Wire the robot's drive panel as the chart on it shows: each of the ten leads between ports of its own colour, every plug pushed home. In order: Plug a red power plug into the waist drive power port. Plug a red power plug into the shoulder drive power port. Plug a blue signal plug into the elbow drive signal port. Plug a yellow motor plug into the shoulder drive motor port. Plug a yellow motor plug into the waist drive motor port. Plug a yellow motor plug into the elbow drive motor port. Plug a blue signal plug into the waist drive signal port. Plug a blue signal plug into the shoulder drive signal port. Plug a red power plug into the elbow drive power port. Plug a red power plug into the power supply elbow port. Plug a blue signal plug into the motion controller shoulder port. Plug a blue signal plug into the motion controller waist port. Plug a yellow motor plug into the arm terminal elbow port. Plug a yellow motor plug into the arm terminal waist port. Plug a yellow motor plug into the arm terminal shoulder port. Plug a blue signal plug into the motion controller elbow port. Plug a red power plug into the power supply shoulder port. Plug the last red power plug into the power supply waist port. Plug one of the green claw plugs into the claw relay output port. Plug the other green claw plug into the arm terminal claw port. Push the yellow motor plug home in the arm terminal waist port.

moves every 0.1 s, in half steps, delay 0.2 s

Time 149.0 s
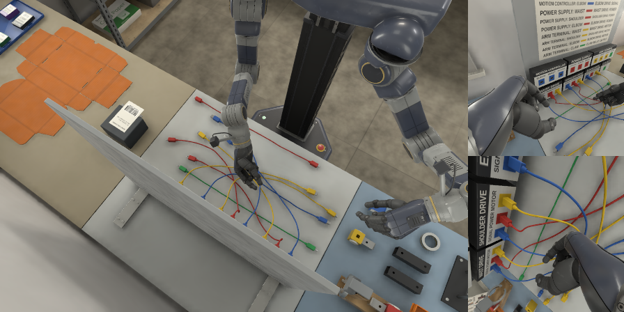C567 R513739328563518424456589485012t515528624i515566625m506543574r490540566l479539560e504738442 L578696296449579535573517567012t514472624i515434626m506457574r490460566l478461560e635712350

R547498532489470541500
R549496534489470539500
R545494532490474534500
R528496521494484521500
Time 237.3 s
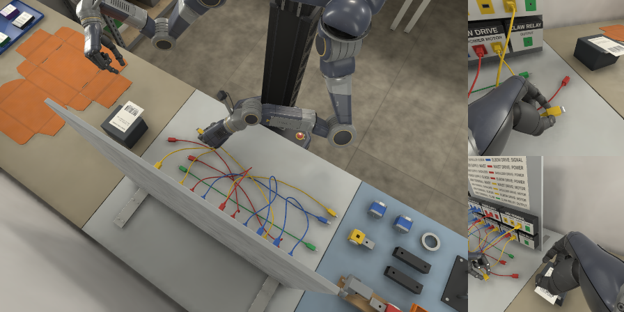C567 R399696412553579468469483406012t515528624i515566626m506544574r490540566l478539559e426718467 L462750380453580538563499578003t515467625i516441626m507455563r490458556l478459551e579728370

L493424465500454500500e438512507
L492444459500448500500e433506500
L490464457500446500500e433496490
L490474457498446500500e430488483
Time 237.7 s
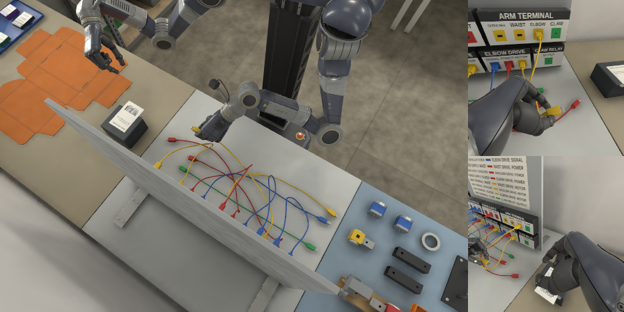C567 R399696412553579468469483406012t515528624i515566626m506544574r490540566l478539559e426718467 L460733371443580519530499596004t515467625i516441626m507455563r490457556l478458551e567730371

L490474459498446502500e427480479
L490472459500446502500
L491470461500446500500
L493472465500446500500
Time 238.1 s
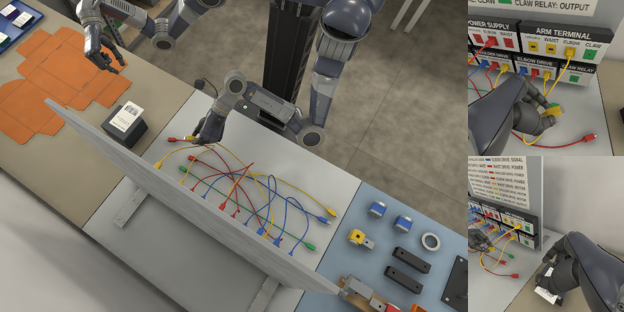C567 R399696412553579468469483406012t515528624i515566626m506544574r490540566l478539559e426718467 L458728361439580497494499600004t515467625i516441626m507455563r490457556l478458551e551726367

L494476469500448500500
L495480474500458500500
L496482480498468500500
L495480483498472502500e458502538
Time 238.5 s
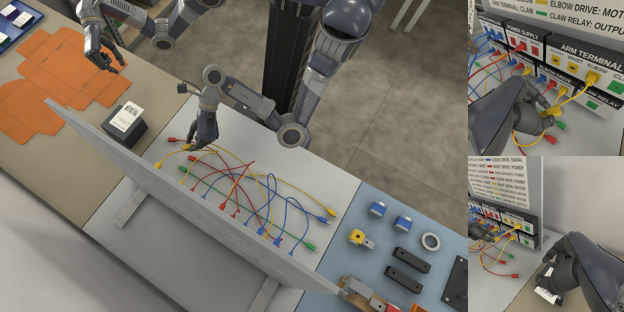C567 R399696412553579468469483406012t515528624i515566626m506544574r490540566l478539559e426719467 L456723354445580475457498590004t515467625i516441626m507455563r490457556l478458551e536720367

L497482482500470502500e456522583
L498486478500464500500e449516599
L497484474500460498500e443496588
L490484465500460498500e440476560
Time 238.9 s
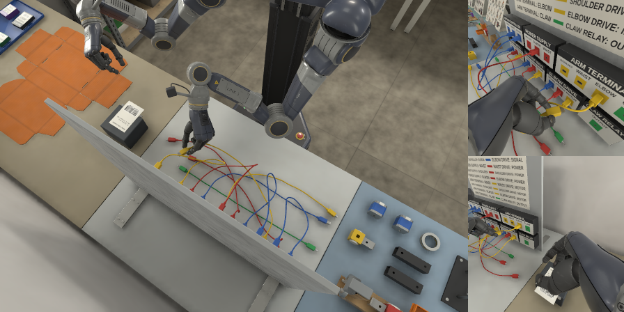C567 R399695412553579468469483406012t515528624i515566626m506544574r490540566l478539559e426718467 L455719348452579462436498577004t515467624i516441626m507455563r490457556l478458551e526722381

L481488453498462500500e441460533
L477496451498472502500e455460510
L477504455500486502500e470468493
L481504465500494500500
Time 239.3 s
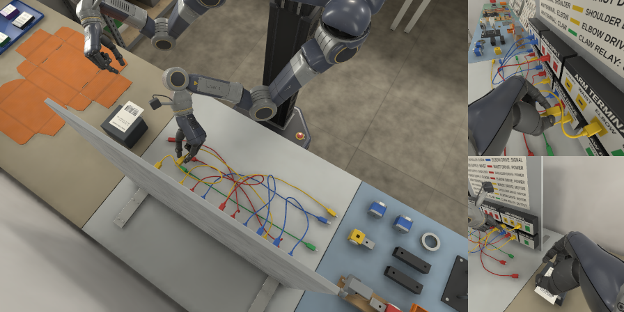C567 R399696412553579468469483406012t515528624i515566626m506544574r490540566l478539559e426718467 L451717338465580451417498556004t515466624i516441626m507455563r490457556l478458551e514715390

L487504476
L494502487
hold
hold
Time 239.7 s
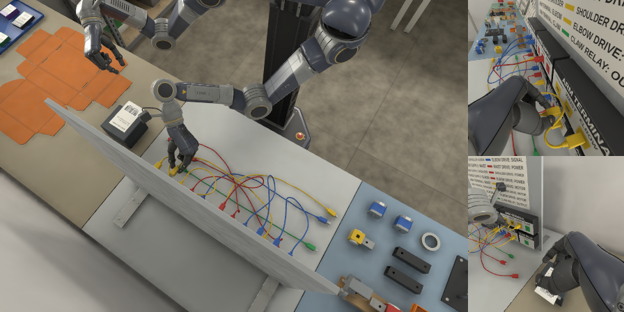C567 R399696412553579468469483406012t515528624i515566626m506544574r490540566l478539559e426719467 L448718333467580450416499554004t515466624i516441626m507455563r490457556l478458551e511711388

hold
L502498498500500502500
L499498496502498502500
L500498498504496501500
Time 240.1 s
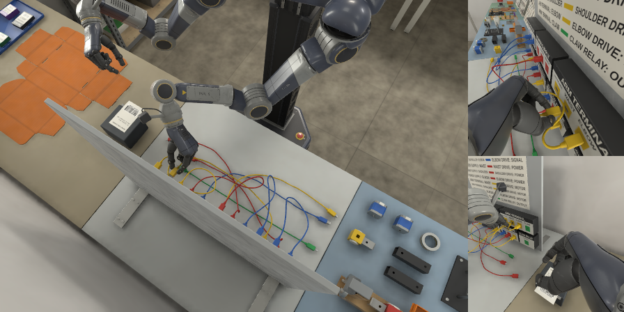C567 R399696412553579468469483406012t515528624i515566626m506544574r490540566l478539559e426718467 L448718333466580450416498555004t515466624i516441626m507455563r490457556l478458551e511711388

L502498498
L502498498502498502500
L500498498502498502500
L499498496
